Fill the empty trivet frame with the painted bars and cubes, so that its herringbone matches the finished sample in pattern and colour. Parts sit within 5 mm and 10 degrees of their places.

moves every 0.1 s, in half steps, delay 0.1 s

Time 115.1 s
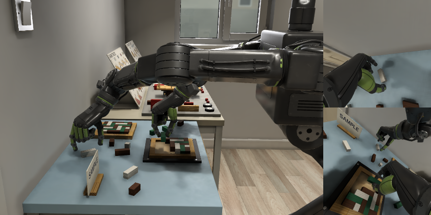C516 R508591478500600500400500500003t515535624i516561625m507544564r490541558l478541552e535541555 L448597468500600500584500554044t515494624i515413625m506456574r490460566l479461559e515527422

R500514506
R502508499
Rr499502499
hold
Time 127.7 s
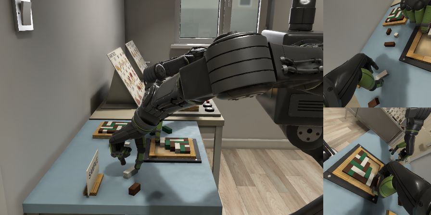C516 R504597487500600500500500400016t515524624i515566625m506545563r490542556l478542551e545542571 L485597437501600500584499445020t515477624i515429625m506456574r490460566l479461560e535518359

R500510500
R500508500
R502502506
R503498508
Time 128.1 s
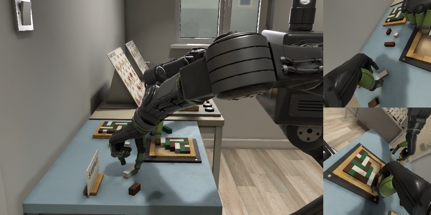C516 R504599487500600500500500400016t515524624i515566625m506545563r490542556l478542551e545543571 L485597437501600500584499445020t515477624i515429625m506456574r490460566l479461560e535518359

R502498506
hold
hold
Rt500508499i502491498
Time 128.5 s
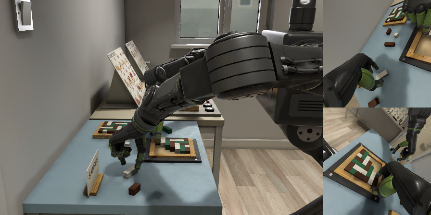C516 R504599487500600500500500400016t515525624i515566625m506545563r490542556l478542551e546543572 L485597437501600500584499445020t515477624i515429625m506456574r490460566l479461560e535518359

Rt500503499i501497499
R503496501t500499500i500501500
Rt500497500i499503500
Rt500495500i499505500
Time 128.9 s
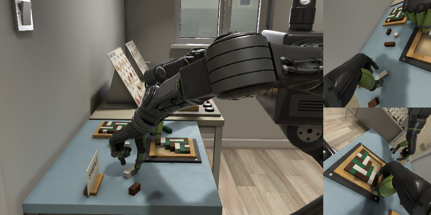C516 R504599488500600500500500400018t515524624i515568625m506545563r490542556l478542551e546543572 L485597437501600500584499445020t515477624i515429625m506456574r490460566l479461560e535518359

Rt500494500i500507500m500499505r500500503l500498504
Rt500498500i500505500m500498507r500499504l500499503
Rm500499508r500498507l501498506
Rm500500506r500499504l501499503
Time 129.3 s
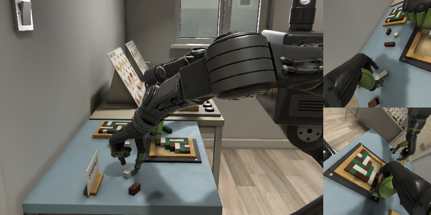C516 R504599488500600500500500400026t515518624i515574626m506544567r490542558l478540553e546543572 L485597437501600500584499445020t515477624i515429625m506456574r490460566l479461560e535518359

Rm500500505r500500504l500500502
Rr500500502l500500502
hold
Ri500499500r500500502
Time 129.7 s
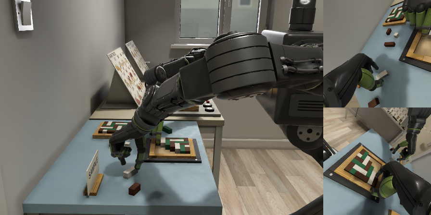C516 R504599488500600500500500400025t515520624i515575626m506543574r490541564l478540557e546543572 L485597437501600500584499445020t515477624i515429625m506456574r490460566l479461560e535518359

R501494502r500499502l501500502
R500478506500498500500t500504500i501494499r500500501l501500501
R497462516500490500500t500503500i500497500r500500501l500500501
R492470548500466500500t500504500i500496500
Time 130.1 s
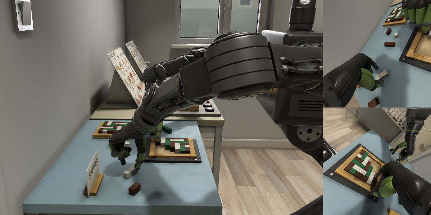C516 R504596488500600500501500400021t515521624i515572625m506543574r490540566l479539559e546542572 L485597437501600500584499445020t515477624i515429625m506456574r490460566l479461560e535518359

R484488578500440500500t500499500i500501500e497496497
R482496585497430499500t500499500i499500500e489496487
R484498578497432499500t500499500i500501500
R487506564500446500500
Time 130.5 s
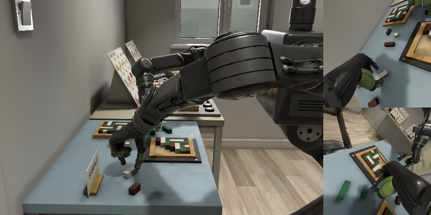C516 R500594504500600499542499409021t515522624i515571625m506543574r490541566l478539559e545541572 L485597437501600500584499445020t515477624i515429625m506456574r490460566l479461560e535518359

R492510548502462499500
R497514527502480499500
R500516511
R501512502
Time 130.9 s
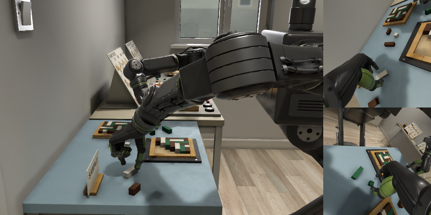C516 R498596513501600499562499422021t515522624i515572625m506543574r490541566l478539559e543541568 L485597437501600500584499445020t515477624i515429625m506456574r490460566l479461560e535518359

hold
L502498499
hold
R503498501501498502500t500504500i500495500
R502508499501496502500
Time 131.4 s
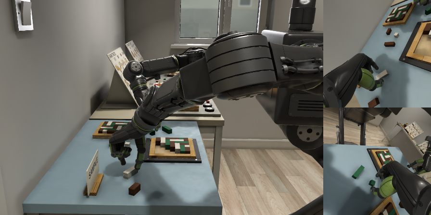C516 R498598513501600500562499422021t515522624i515572625m506543574r490541566l478539559e543542568 L485597437501600500584499445020t515477624i515429625m506456574r490460566l479461560e535518359

R502518499500494500500t500504500i500495500
R502518499500494500500t500504500i500495500
R500512500i500495500
Rt500503500i500495500
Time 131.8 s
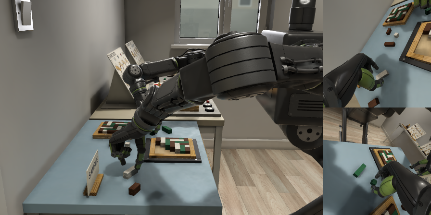C516 R498601512500600500565500424012t515527624i515565626m506543574r490541566l478539559e542543567 L485597437501600500584499445020t515477624i515429625m506456574r490460566l479461560e535518359

Rt499503500i500495500
Rt500504500i501495500
Rt500504500i501494500
Rt500504500i501494500
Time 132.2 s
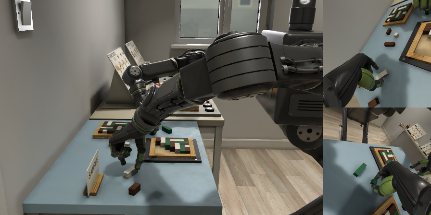C516 R498601512500600500565500424006t515530624i516560626m506543574r490541566l478539559e542544566 L485597437501600500584499445020t515477624i515429625m506456574r490460566l479461560e535518359

Rt500502499i500496498
Rt501507498i501493497m500500498r500500498l501500498
Rt501512496i501489495m500500497r500500497
R502496499i501490497l501500497
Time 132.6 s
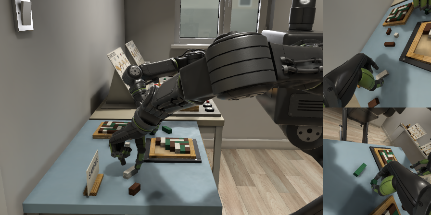C516 R498601512500600500565500424005t515531624i516557625m507544573r490541565l479539558e542544566 L485597437501600500584499445020t515477624i515429625m506456574r490460566l479461560e535518359

R503478497500502500500t501512497i502490497m500500497r500500497
R505458485500506500500m500500497r500500497l500500498
R509450454500526500500i502489496m500500497l500500498e501478508
R514456422500546500500m500500497r499500497l500500498e504480511
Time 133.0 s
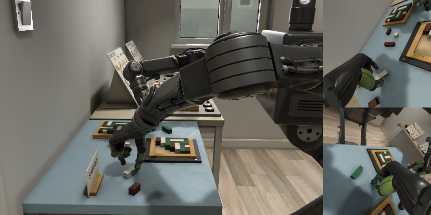C516 R498597511500600500564500423004t515532624i516558626m507544570r491540562l479539556e542542567 L485597437501600500584499445020t515477624i515429625m506456574r490460566l479461560e535518359

R520472403500558500500e503488508
R518486399500562500500m500500497r500500497l500501498
R517496408498558501500
R515500420498548501500t502511497m500500497r500501498l500501498
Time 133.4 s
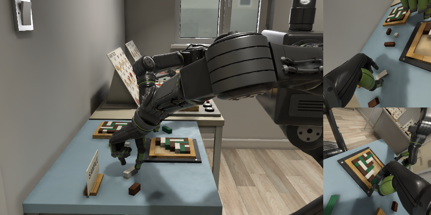C516 R502591490501600501524501403004t515532624i516557625m507544566r490540559l479540553e542539568 L485597437501600500584499445020t515477624i515429625m506456574r490460566l479461560e535518359

R513502436498536501500
R512506451498524501500
R507510472498512501500m500501498r500501499l500501499
R504514492500504500500
